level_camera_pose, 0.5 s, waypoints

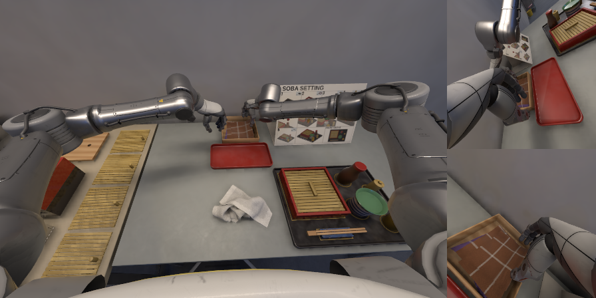R 130 539 652, -4 100 -1, -27 -1 96, 67, tips 12 9 134, 25 93 135, 6 92 135, -11 93 131. L -37 460 496, -3 100 8, -92 1 -39, 26, tips 15 -30 134, 25 -72 136, 6 -72 135, -11 -72 131. Base. Head -3 50. Camera 1452, 0 77 64, 100 0 0
R533635413496600499473499596067t500500500i500500500m500500500r500500500 L491615374497600508408501461026t500500500i500500500m500500500r500500500 B500500500 E500500

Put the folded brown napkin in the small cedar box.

R534646414493600500495500600067
